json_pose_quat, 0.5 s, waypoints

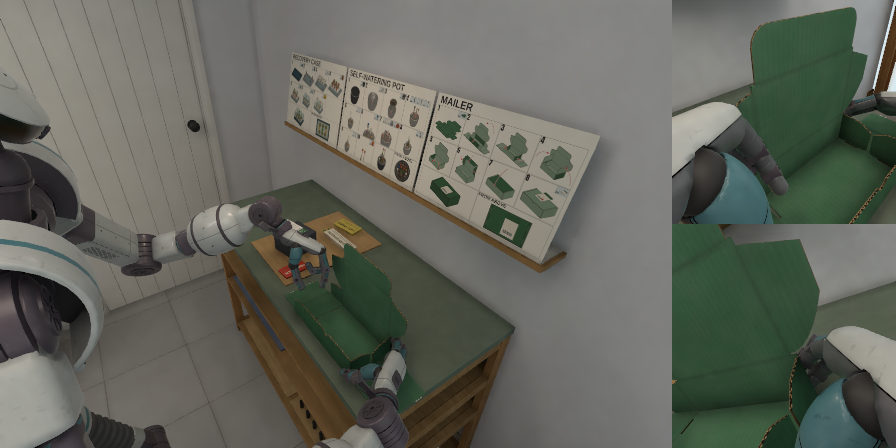R 638 -206 28, 4 85 -53, 100 0 8, 119, tips 20 -17 148, 30 141 144, 7 137 152. L 616 35 122, -21 -45 -87, -89 46 -2, 22, tips 22 -28 153, 22 -87 155, 9 -54 93. Base. Camera 220 -685 866, 47 69 -55, 83 -56 -1
{"right": {"position": [0.638, -0.206, 0.028], "rotation": [0.317, -0.604, -0.634, -0.365], "gripper": 0.119, "thumb": [0.020, -0.017, 0.148], "index": [0.030, 0.141, 0.144], "middle": [0.007, 0.137, 0.152]}, "left": {"position": [0.616, 0.035, 0.122], "rotation": [0.214, 0.499, -0.828, 0.143], "gripper": 0.022, "thumb": [0.022, -0.028, 0.153], "index": [0.022, -0.087, 0.155], "middle": [0.009, -0.054, 0.093]}, "base": [0.000, 0.000, 0.000]}

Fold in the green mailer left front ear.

{"right": {"position": [0.638, -0.206, 0.026], "rotation": [0.320, -0.606, -0.632, -0.362], "thumb": [0.019, -0.004, 0.152], "index": [0.030, 0.140, 0.144], "middle": [0.006, 0.121, 0.155]}, "left": {"position": [0.594, 0.071, 0.101], "rotation": [0.257, 0.612, -0.709, 0.237], "gripper": 0.023, "index": [0.022, -0.088, 0.155]}}
